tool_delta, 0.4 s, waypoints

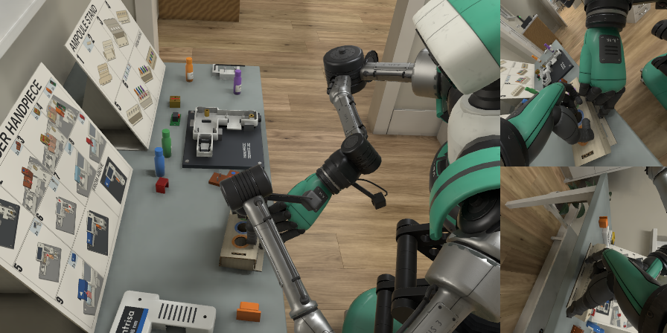R 95 703 689, -60 72 35, -39 12 -91, 70, tips 15 -13 123, 15 102 125, 6 44 74, -10 40 66, -22 39 60. L 51 681 653, 0 100 0, -12 0 -99, 19, tips 17 -24 107, 16 -73 109, 6 -44 74, -10 -40 66, -22 -39 60. Base. Camera 723, 4 63 78, 100 -6 0

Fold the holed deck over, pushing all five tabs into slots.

R507498507503502496485t500500500i509490503m500500500r500500500l500500500 L499500502500500500499t500500500i500503499m500500500r500500500l500500500 B500500500
